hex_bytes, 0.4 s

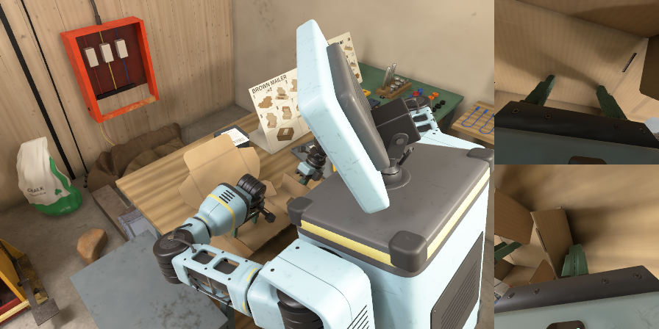R 183 879 904, -38 90 -20, 67 42 61, 0. L -22 894 745, -12 99 13, -75 0 -67, 80. Base. Camera 1760, -1 64 77, 100 1 0

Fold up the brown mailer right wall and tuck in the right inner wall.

8096726ED7BE8B07E0F4580080080080080080044D800800800
